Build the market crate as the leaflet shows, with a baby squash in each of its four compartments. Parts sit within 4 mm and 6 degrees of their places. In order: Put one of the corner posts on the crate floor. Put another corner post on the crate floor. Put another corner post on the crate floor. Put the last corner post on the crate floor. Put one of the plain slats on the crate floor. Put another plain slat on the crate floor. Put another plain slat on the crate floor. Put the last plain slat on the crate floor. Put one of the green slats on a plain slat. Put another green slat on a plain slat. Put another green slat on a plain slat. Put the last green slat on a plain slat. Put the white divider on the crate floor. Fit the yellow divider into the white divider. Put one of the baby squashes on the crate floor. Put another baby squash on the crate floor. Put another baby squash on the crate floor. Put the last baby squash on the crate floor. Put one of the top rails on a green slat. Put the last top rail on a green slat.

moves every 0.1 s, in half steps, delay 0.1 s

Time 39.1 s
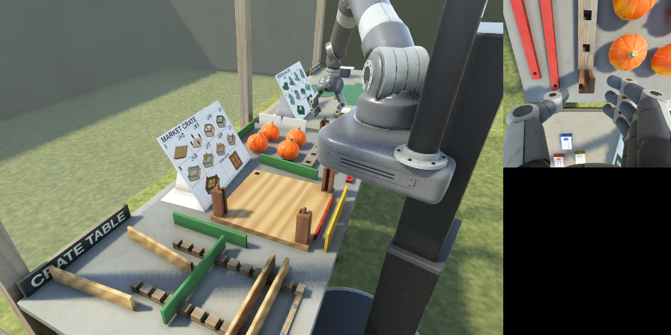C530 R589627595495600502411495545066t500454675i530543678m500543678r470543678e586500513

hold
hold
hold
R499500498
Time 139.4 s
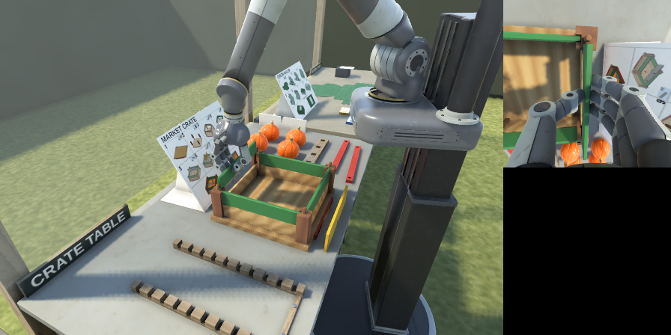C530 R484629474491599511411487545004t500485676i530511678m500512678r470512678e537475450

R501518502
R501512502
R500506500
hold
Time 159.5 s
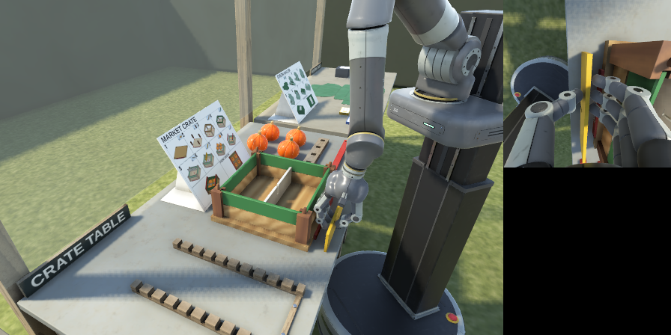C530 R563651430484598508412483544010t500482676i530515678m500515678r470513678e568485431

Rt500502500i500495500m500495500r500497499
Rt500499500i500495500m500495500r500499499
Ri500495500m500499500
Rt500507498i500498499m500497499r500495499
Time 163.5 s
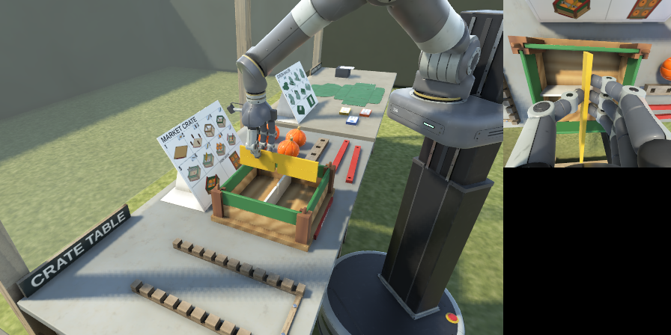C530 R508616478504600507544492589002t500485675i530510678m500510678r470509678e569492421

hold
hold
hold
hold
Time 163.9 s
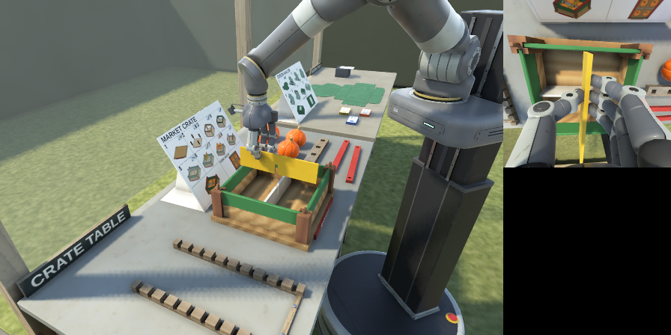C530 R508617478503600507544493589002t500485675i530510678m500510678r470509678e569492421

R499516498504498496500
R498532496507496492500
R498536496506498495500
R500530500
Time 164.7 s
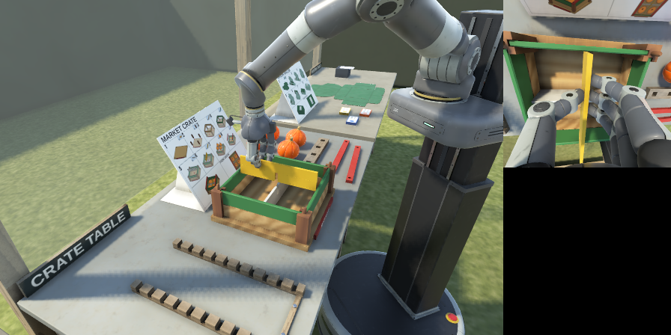C530 R508625478506599511543487590002t500485675i530510678m500510678r470509678e566500419

hold
hold
R501514502
R503532501499498498500
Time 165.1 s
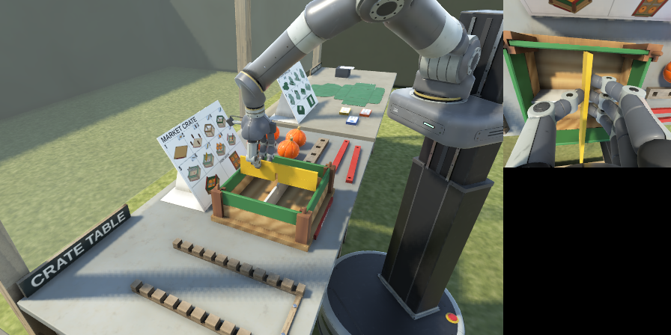C530 R508626478506599511543487590002t500485675i530510678m500510678r470509678e565500419

R501548502
R500556500
R500546500
R500530500
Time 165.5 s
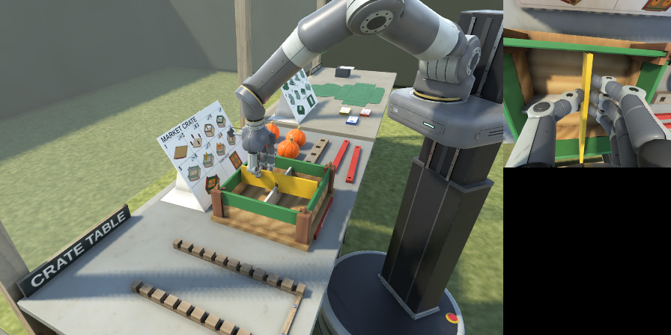C530 R508637478507599511542487590002t500485675i530510678m500510678r470509678e561507420

R502516499
R502508499
hold
hold
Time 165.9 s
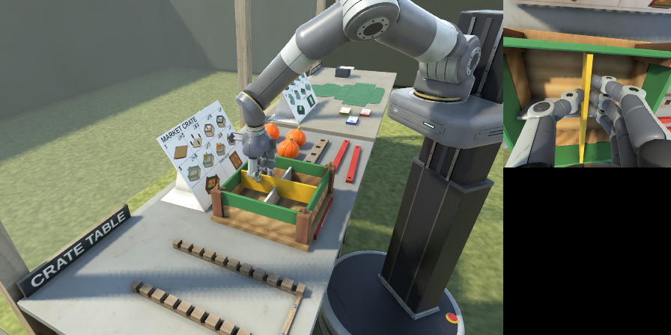C530 R508640478507599511542487590002t500485675i530510678m500510678r470509678e560508420

hold
hold
R500510500501500502500
R500522500
R500530500
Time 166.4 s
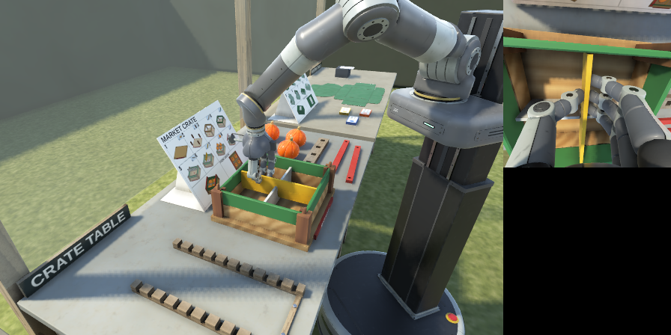C530 R508642478506599511542487590002t500485675i530510678m500510678r470509678e560510420

R498528501e492524497
R500518500
R500508500
R500502500
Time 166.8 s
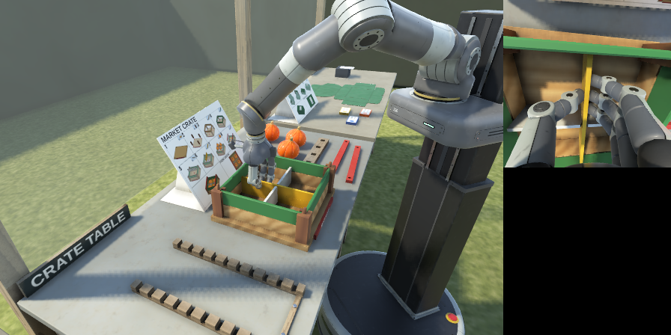C530 R508647478506599511542487590002t500485675i530510678m500510678r470509678e558513419

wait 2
Rt500513494i500493497m500493497r500492496
Rt500499500i500499500m500499500r500499500
R500500500t500498500i500501500m500501500r500501500
Rt500498500i500503500m500503500r500503500
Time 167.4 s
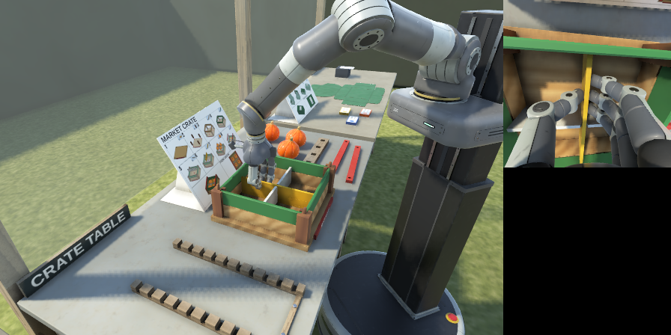C530 R508647478506599511542487590005t500482676i530511678m500510678r470510678e559513419

Rt500497500i500504500m500504500r500504500
Rt500493500i500510500m500511500r500512500
R500500500501500502500t500488500i500512500m500513500r500514500
Rt500492500
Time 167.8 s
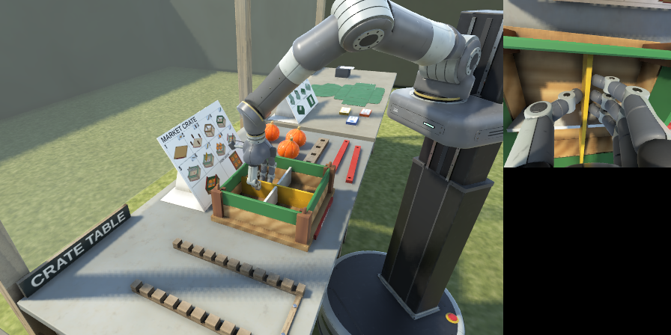C530 R508647478506599511542487590019t500477676i530519678m500519678r470519678e559513419

hold
Rt500499500
R500492500
R500476500i500501500
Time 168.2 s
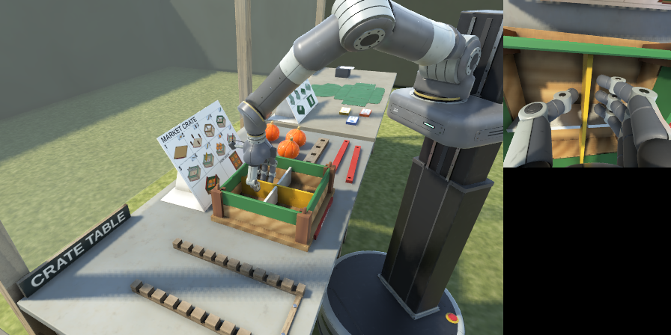C530 R508646478505599511542487590030t500472676i530525678m500525678r470526678e559513419

R500452500
R501430502
R501420502495500503500
R501424502482500509500
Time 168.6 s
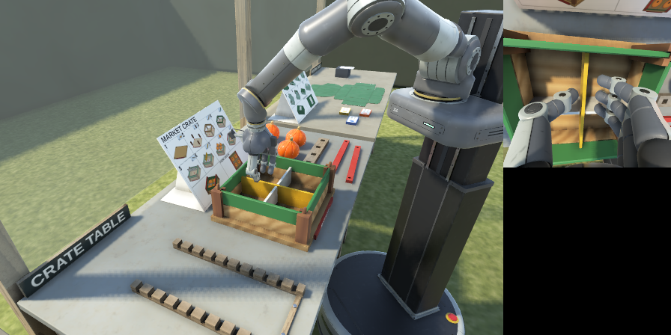C530 R508632478504599510542489590030t500472676i530526678m500525678r470526678e563502419

R502444504480500510500
R500472504488500504500
R500490500496500500500
hold
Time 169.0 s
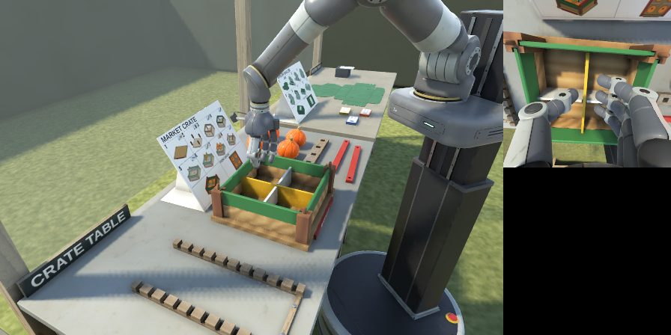C530 R508624478499600500542500591030t500472676i530526678m500525678r470526678e565493426

hold
hold
hold
Rt500497501i500503501m500503501r500505502
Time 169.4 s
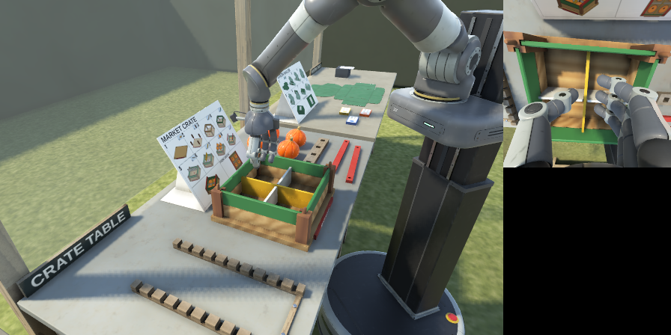C530 R508624478500600500542500591030t500472676i530526678m500525678r470526678e565493426

Rt500482506i500519505m500519505r500525505
Rt500458506i500542505m500542505r500566498
Rt500442500i500550501m500551501r500578488
Rt500450495i500547495m500547495r500566480
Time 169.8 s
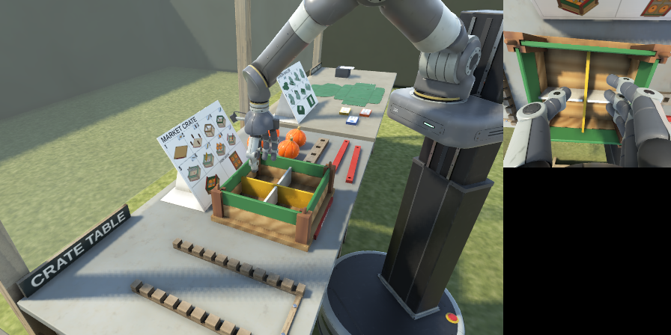C530 R508624478500600500542500591098t500440683i530561684m500561684r470581680e565493426

Rt500467493m500529494r500536482
Rt500486495i500515496m500515496r500516489
Rt500494498r500512491
Rr500508494
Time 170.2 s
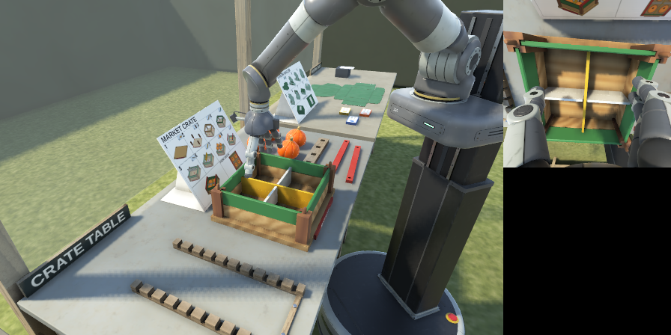C530 R508624478500600500542500591152t500409677i530590678m500590678r470618662e565493426

R504496509t500506499i500491500m500491500r500506495
R511490526500502500500t500511500i500488500m500488500
R523488556500506500500t500511500i500489500m500489500
R539488588502512499500t500509499i500489499m500489499r500501499
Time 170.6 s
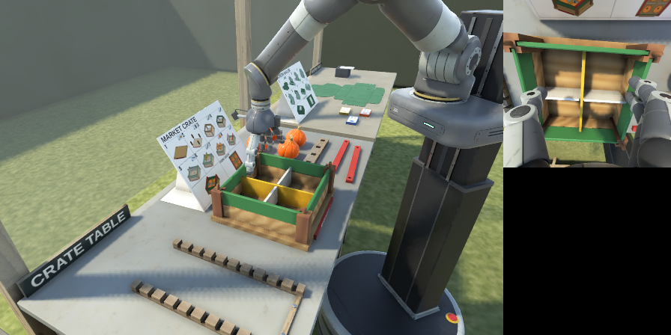C530 R511623484500600500544500590138t500418677i530579678m500579678r470624657e565491430

R549492609501520497500t500508500i500489500m500489500
R553494621501524497500t500507500i500489500m500489500e475502557
R555498625501526497500t500507500i500495500m500495500
R556500622503528496500t500507499i500495500m500495500
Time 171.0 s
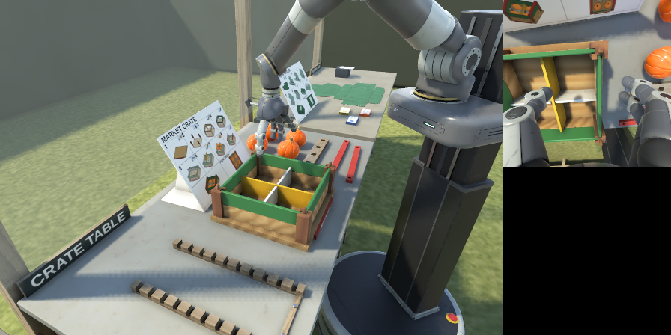C530 R522621510501600501559499581118t500426677i530567678m500567678r470624657e559490443

R556500622503526496500t500507499i500496500m500495500
R554504618503526496500t500503500i500499500m500499500
R550510616503526496500t500504501i500493500m500493500r500498502
R548516612503524496500t500501500i500498500m500498500r500501500
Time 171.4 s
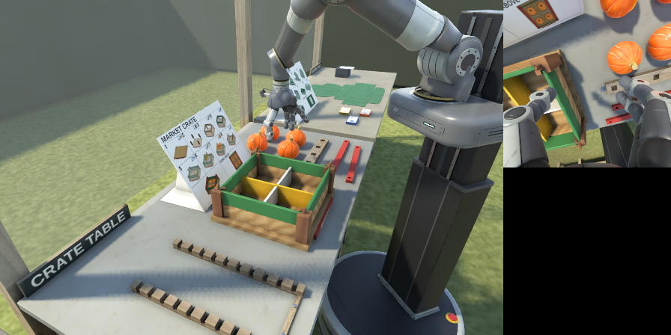C530 R534622537504600501574496567109t500431676i530564678m500564678r470624657e553495460

R546528602501522497500t500504500i500499500m500499500
R542544591502518499500t500509500i500495500m500495500r500498502
R531552567502512499500t500517500i500487500m500487500r500493506
R514554533t500500499i500501500m500501500r500499500
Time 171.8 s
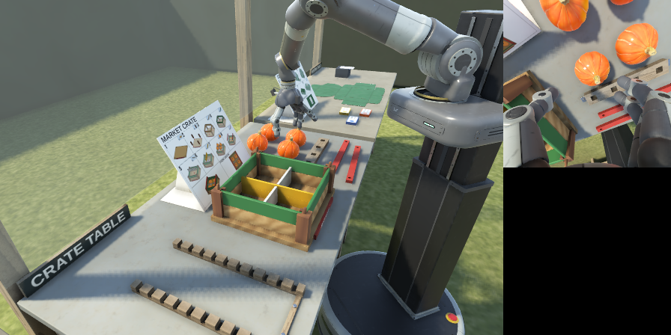C530 R543631557506600501583494556095t500439677i530557678m500557678r470623659e549504477

R503542510t500496499r500502498
R502522499
R499506498
hold
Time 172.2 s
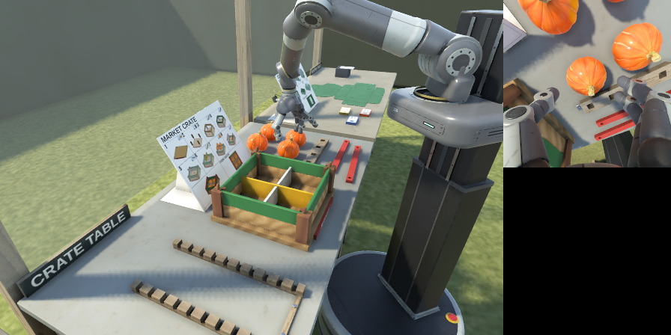C530 R543637559506600501583494556103t500436676i530562678m500562678r470625657e547508480

hold
R498514501
R496532502
R495552503e487542506
R496566502
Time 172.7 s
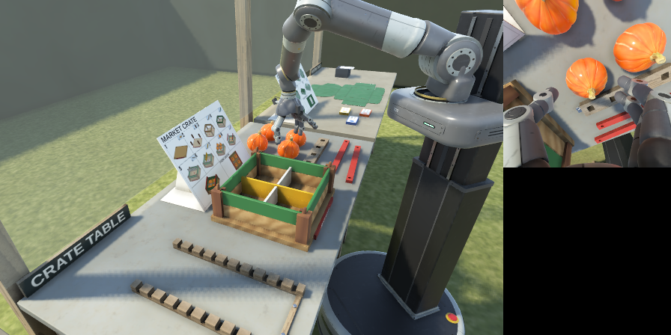C530 R542642559506600501583494556103t500435676i530562678m500562678r470625657e546514481

R500562500503500501500
R500548500
R499528498
R500510500
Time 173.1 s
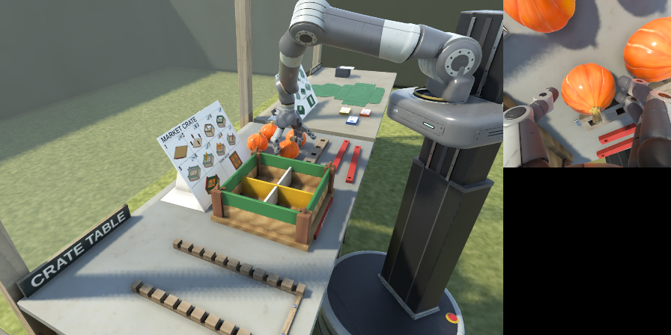C530 R542655559506600502583494556104t500435676i530562678m500563678r470625657e544521483

hold
hold
hold
Rt500519500i500489500m500489500
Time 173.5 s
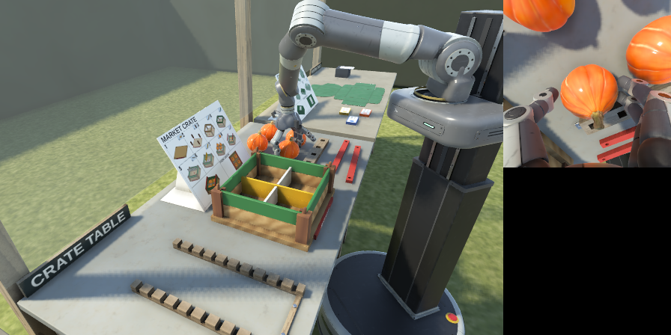C530 R542655559506600503583494556104t500435676i530562678m500563678r470625657e544521483

hold
Rt500518500i500489500m500489500
Rt500518499i500489500m500489500
Rt500517499
Rm500488500
hold
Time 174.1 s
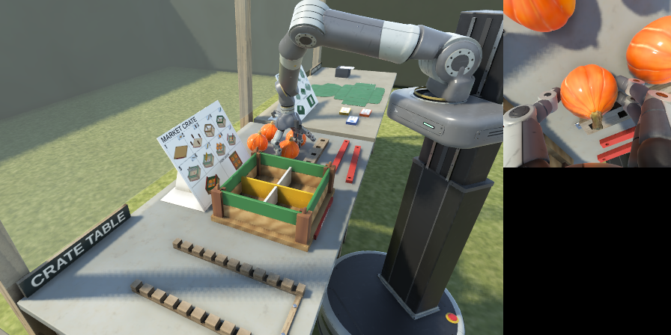C530 R542655559506600503583494556093t500445676i530556678m500561678r470625657e544521483

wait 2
R500480500
R501452497
R500414491500502500500
R500384482500506500500
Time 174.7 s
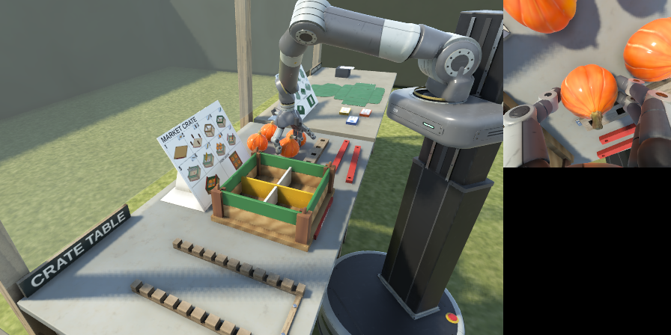C530 R542648559506600502583494556093t500445676i530556678m500561678r470625657e545514480

R501374462500510500500
R502380437499514498500
R502398410499518498500
R502422390497518499500e536446391
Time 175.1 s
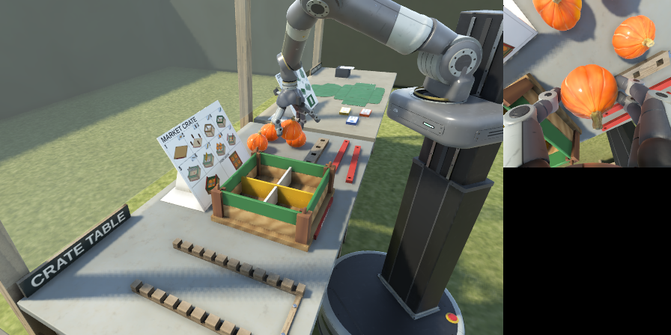C530 R542622548506600502588494548093t500445676i530556678m500561678r470625657e553495463

R503448374497518499500e539462385
R501468366499518498500e545470384
R502484363499518498500
R504494362499518498500
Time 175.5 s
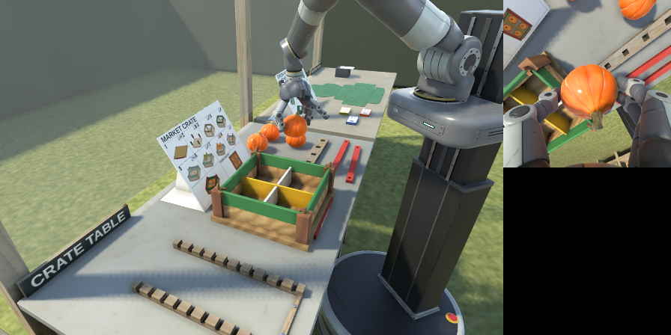C530 R543612520506600501593494535093t500445676i530556678m500561678r470625657e563488437

R504500367497516499500
R503504371497514499500
R503506378499514498500
R503510389499510498500
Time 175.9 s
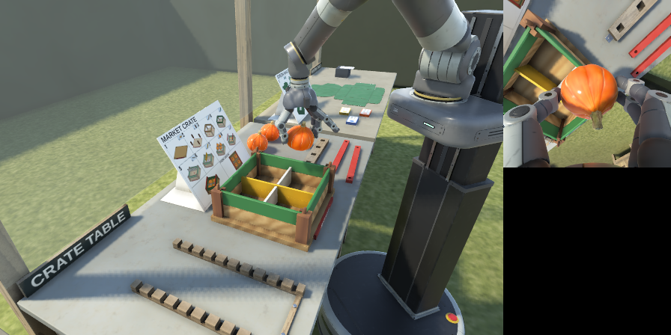C530 R544612491506600500597494523093t500445676i530556678m500561678r470625657e577488415

R501518421
R501526457497502499500
R499520485
R498508496
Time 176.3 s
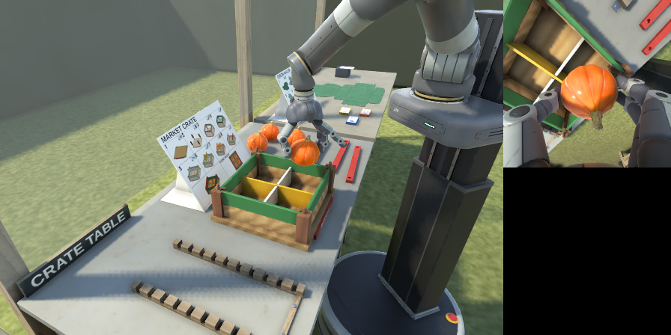C530 R545617476507600499598494519093t500445676i530556678m500561678r470625657e582491407

R502502499
hold
hold
hold
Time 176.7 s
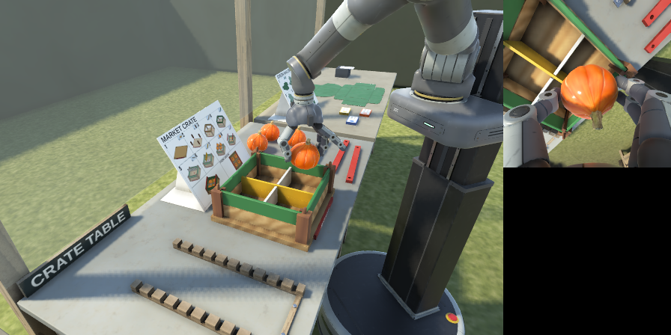C530 R545618476506600499598494519093t500445676i530556678m500561678r470625657e581491408

R498514501
R499534503
R499556503
R500570500501498502500
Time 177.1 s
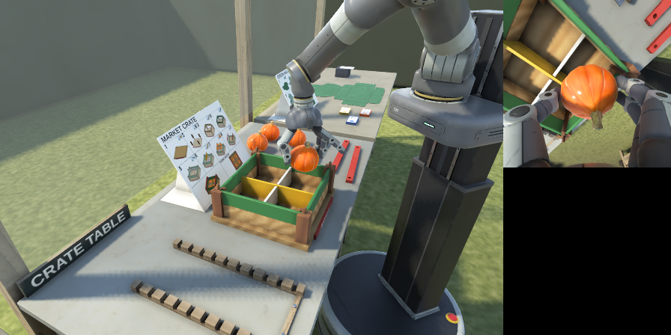C530 R545624476507600499598494520093t500445676i530556678m500561678r470625657e577496408

R500574500e466560494
R500572500e469562495
R500566500e471556501
R501554502e479542502
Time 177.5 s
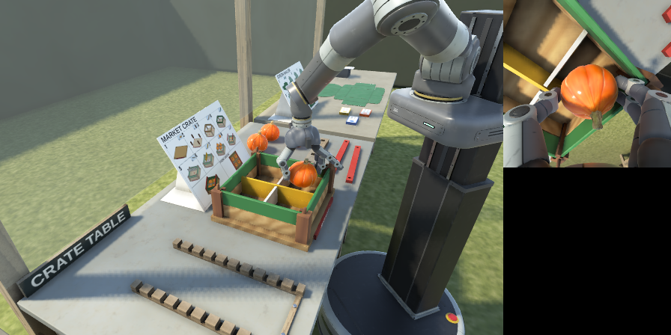C530 R545641476506600499598494520093t500445676i530556678m500561678r470625657e569509407

R501540502
R502528499
R502516499
R500506500
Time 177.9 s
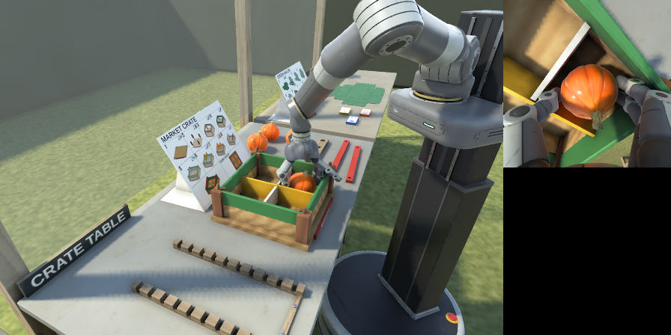C530 R545650476506600499598494520093t500445676i530556678m500561678r470625657e566515408

hold
R500500500
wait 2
R500502500t500508500i500495500m500494500
Rt500500499i500499500m500499500
R500500500t500498500i500501500m500501500
Rt500497500i500503500m500502500
Rt500497500i500504500m500504500
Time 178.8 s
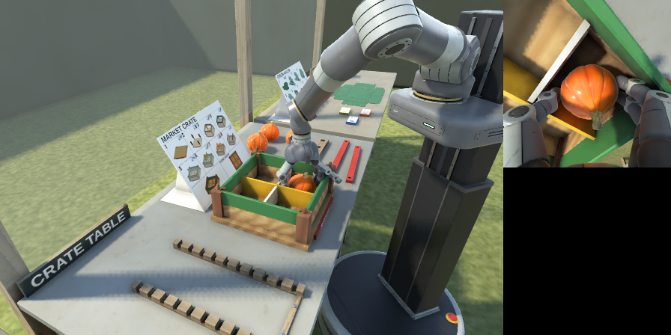C530 R545650476506600499598495520096t500443676i530557678m500562678r470625657e567515407

R500496500t500493500i500505500m500505500
R498480501
R498460501m500500501
R499436503m500496500
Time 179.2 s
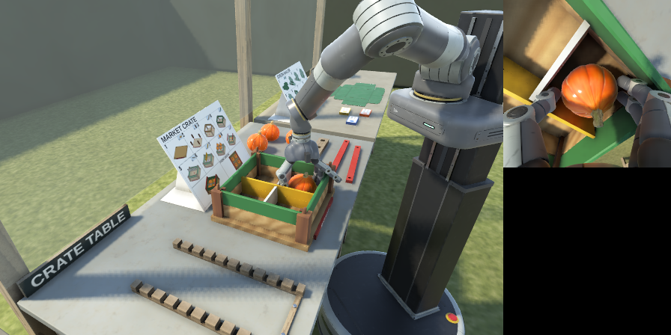C530 R544647476506600499598495520106t500437676i530562678m500567678r470625657e568511408

R499418507m500496500
R502402530499498498500
R508398561499496498500
R510414593499492498500
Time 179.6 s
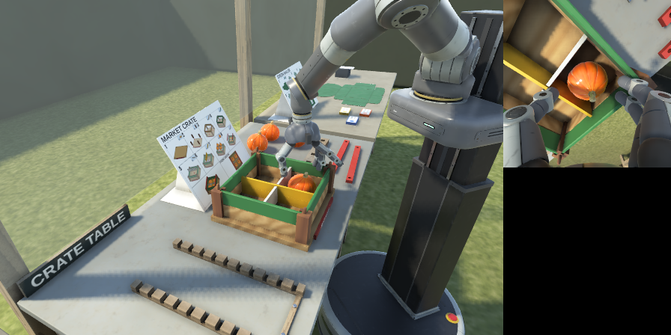C530 R545628481506600499598495521104t500436676i530562678m500563678r470625657e573495413

R512436615501488497500
R514456627502486499500
R516472632500486500500
R517484634500488500500
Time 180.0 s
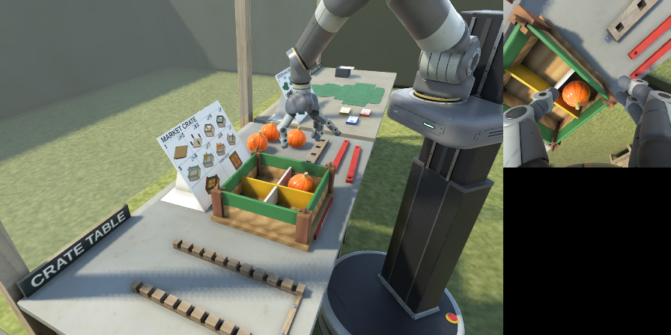C530 R547615506506600500595494530104t500436676i530562678m500563678r470625657e566488433

R515492635502488499500e453510603
R514498633502486499500
R515500631502486499500
R515502631503488501500
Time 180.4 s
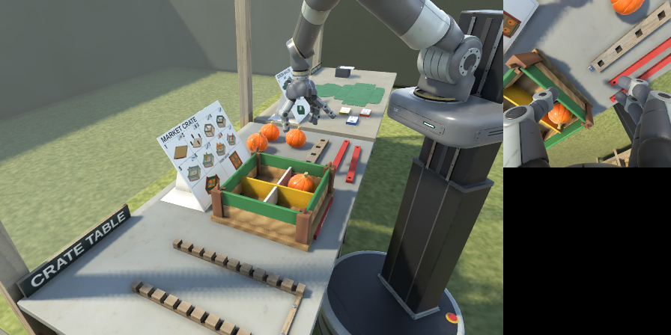C530 R550613536507600500591494540104t500436676i530562678m500563678r470625657e556490458

R515506631503488501500
R514514624503488501500
R512520619501488502500
R513532612501490502500
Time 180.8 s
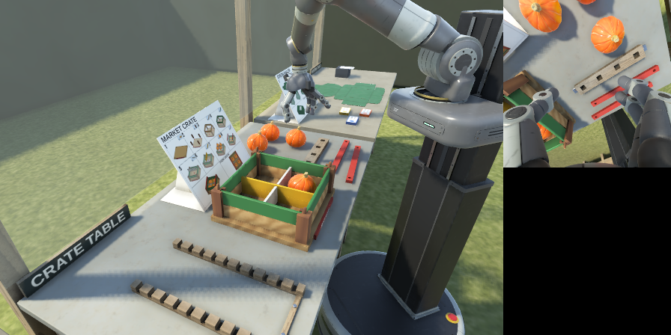C530 R553616565507600501587494549104t500436676i530562678m500563678r470625657e553496483

R513544603503490501500
R508560583503492501500
R503574561503494501500
R502570532e491560536
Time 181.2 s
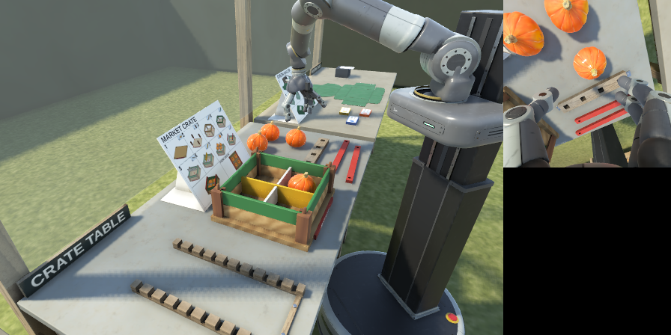C530 R556627586507600501583494555104t500436676i530562678m500563678r470625657e553509502

R500556509e491542513
R497534499
R499514498
R499504498
